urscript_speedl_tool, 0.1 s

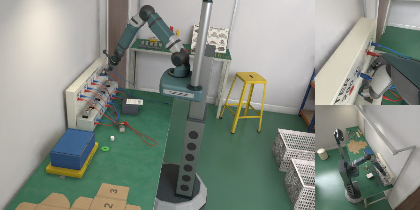R -338 836 1960, -60 71 -36, 9 51 86, 15, tips 17 25 107, 18 65 108, 6 44 67. Base. Camera 1824, 4 47 88, 100 -8 0

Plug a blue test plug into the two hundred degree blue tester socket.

speedl(in_tool([-0.024, -0.003, -0.005, 0.00, -0.17, 0.06]), a=5)
rq_move(229)
set_thumb([0.000, 0.000, 0.000])
set_index([0.000, 0.000, 0.000])
set_middle([0.000, -0.001, 0.019])
set_base([0.000, 0.000, 0.00])
